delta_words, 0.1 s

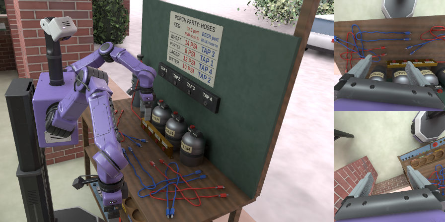R -113 667 590, 0 100 0, -28 0 96, 94. L -60 672 1272, 0 100 0, -28 0 96, 94. Base. Camera 984, 4 45 89, 100 -8 0

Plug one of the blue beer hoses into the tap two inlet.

R right 0 tipaway 0 L right 0 B505500555
